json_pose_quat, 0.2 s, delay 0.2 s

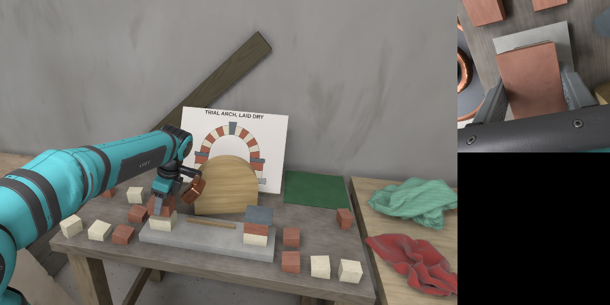R 507 -122 107, 6 24 -97, 97 -26 0, 56. Base. Camera -253 -265 696, 88 -7 -48, -7 -100 2
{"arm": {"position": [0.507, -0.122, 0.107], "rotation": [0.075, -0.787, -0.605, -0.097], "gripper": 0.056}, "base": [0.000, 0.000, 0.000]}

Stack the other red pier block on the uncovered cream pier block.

{"arm": {"position": [0.507, -0.123, 0.099], "gripper": 0.046}}
